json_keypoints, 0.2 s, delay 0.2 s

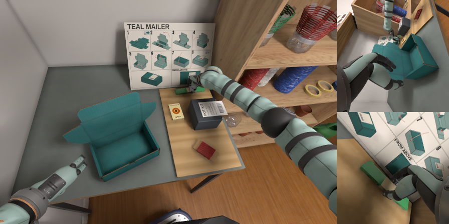R 672 -340 26, 1 -1 -100, 98 -18 2, 25, tips 13 19 105, 17 56 105, 3 57 105. L 422 208 171, 48 -4 -88, -39 88 -26, 36, tips 12 -15 104, 18 -64 106, 3 -64 105. Base. Camera 230 78 654, 47 -32 -82, -43 -90 11
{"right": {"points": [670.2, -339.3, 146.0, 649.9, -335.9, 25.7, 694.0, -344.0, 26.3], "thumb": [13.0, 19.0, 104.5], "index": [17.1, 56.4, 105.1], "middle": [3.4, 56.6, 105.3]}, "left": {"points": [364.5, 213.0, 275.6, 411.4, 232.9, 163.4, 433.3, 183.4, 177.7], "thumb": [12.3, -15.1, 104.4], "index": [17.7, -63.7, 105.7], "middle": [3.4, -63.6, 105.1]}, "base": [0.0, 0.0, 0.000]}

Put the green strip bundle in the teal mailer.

{"right": {"points": [669.4, -338.9, 187.0, 656.4, -336.8, 66.7, 686.0, -342.2, 67.2], "thumb": [13.9, 35.7, 100.5], "index": [16.9, 46.2, 102.2], "middle": [3.6, 50.0, 103.2]}, "left": {"points": [364.5, 213.1, 275.6, 411.3, 233.1, 163.3, 433.3, 183.2, 177.8], "thumb": [12.5, -15.2, 104.4], "index": [17.6, -63.9, 105.7], "middle": [3.4, -63.7, 105.8]}, "base": [0.1, 0.1, 0.000]}
